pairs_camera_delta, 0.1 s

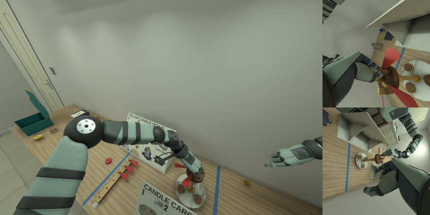R 465 231 442, -8 61 79, -98 10 -17, 33, tips 13 7 104, 13 71 105, 5 36 62, -9 34 55. L 146 294 490, 28 73 62, -71 -28 65, 0, tips 13 -31 104, 14 -47 105, 6 -38 53, -8 -36 47. Base. Camera 747, 0 -86 -51

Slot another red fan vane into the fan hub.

R: position x=+0 y=+0 z=+0 grip=+1 thumb thumb_x=+0 thumb_y=-1 thumb_z=+0 index index_x=+0 index_y=+0 index_z=+0 middle middle_x=+0 middle_y=+0 middle_z=+0 ring ring_x=+1 ring_y=+0 ring_z=-1 | L: position x=+0 y=+2 z=+1 thumb thumb_x=+2 thumb_y=-10 thumb_z=-3 index index_x=+2 index_y=+10 index_z=-4 middle middle_x=+0 middle_y=+0 middle_z=+0 ring ring_x=+0 ring_y=+0 ring_z=+0 | base forward=+0 left=+0 turn_left=+0.0
